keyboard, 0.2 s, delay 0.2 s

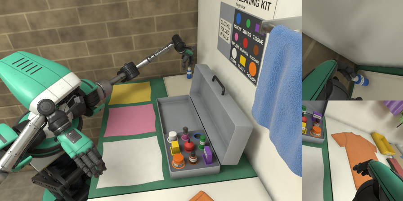R -256 534 475, 0 100 0, 82 0 -57, 96, tips 15 -12 123, 21 106 124, 4 106 125, -13 107 122, -28 104 102. L 179 594 1282, -8 99 6, -67 -1 -74, 46, tips 14 -16 125, 24 -77 126, 6 -77 125, -10 -40 66, -21 -39 59. Base. Camera 707, -5 55 84, 100 10 0

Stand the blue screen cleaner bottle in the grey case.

L> d3 w7 q1
